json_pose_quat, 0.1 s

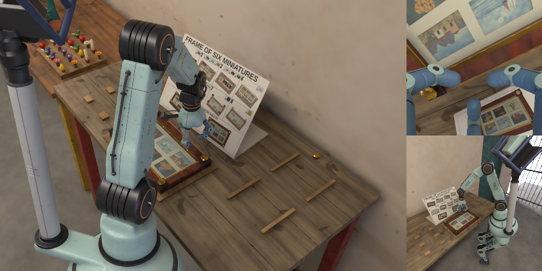R 376 -34 70, 0 0 -100, 100 -8 0, 37, tips 0 -27 132, 23 13 133, -23 13 133. Base. Camera -608 -363 1075, 70 20 -69, 29 -96 1
{"arm": {"position": [0.376, -0.034, 0.070], "rotation": [0.001, 0.734, 0.679, 0.001], "gripper": 0.037, "thumb": [0.000, -0.027, 0.132], "index": [0.023, 0.013, 0.133], "middle": [-0.023, 0.013, 0.133]}, "base": [0.000, 0.000, 0.000]}

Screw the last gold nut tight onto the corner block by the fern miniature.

{"arm": {"position": [0.346, -0.083, 0.070], "rotation": [0.003, 0.681, 0.732, -0.005], "middle": [-0.023, 0.014, 0.133]}}
